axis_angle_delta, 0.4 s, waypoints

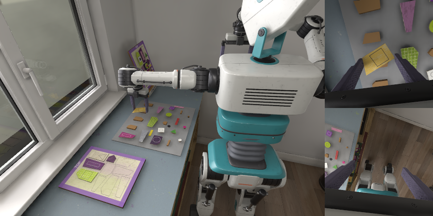R 370 40 1151, 0 0 -100, 0 -100 0, 128. L 323 602 834, 0 0 -100, -20 -98 0, 85. Base. Camera -673 280 1590, 80 14 -59, 14 -99 -4

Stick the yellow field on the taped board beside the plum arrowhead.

right position: 0.0 0.0 0.0
left position: -6.5 0.0 1.5; rotation: -0.01 0.01 1.00 26.0; gripper: 8.1
base: 0.0 0.0 0.0
